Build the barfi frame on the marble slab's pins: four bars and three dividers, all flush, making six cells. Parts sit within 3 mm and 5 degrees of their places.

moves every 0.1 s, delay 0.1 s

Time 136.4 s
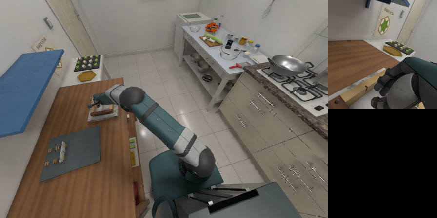C554 R372666379461592495445481581012t515533624i524561625m507560625e472577318

R481498439515473486500
R481498439515473487500
R481499438515473488500
R482499438515473489500
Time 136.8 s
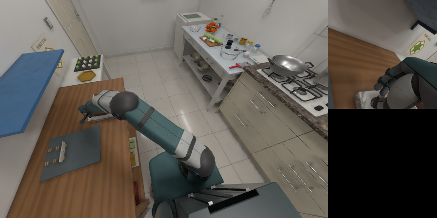C554 R365666354481598505415481548013t515533624i524561625m507560625e468573307

R482498439516472490500
R483499439516472491500
R483499440515473492500
R483500443514474493500
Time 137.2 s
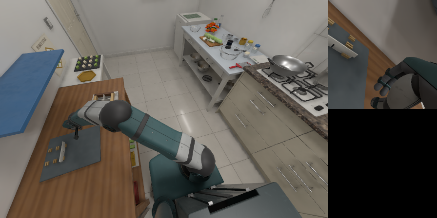C554 R358665329490597523401488506013t515533624i524561625m507560625e465572297

R481503451512478494500
R478507461509483496500
R474511472505489498500
R472513480502494499500
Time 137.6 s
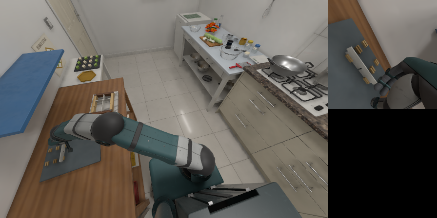C554 R350666310489592536404499472013t515533624i524561625m507560625e460577288

R473513486500497500500
R476512490
R486507495
hold
